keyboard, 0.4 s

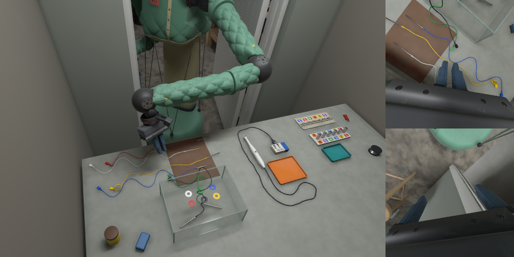R -343 1004 1345, 4 99 -16, 97 -8 -22, 110. L -74 763 608, 28 91 -31, -73 -1 -69, 11. Camera 1678, 5 72 69, 100 -6 0

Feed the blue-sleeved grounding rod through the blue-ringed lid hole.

L> d4 f17 s5 e1
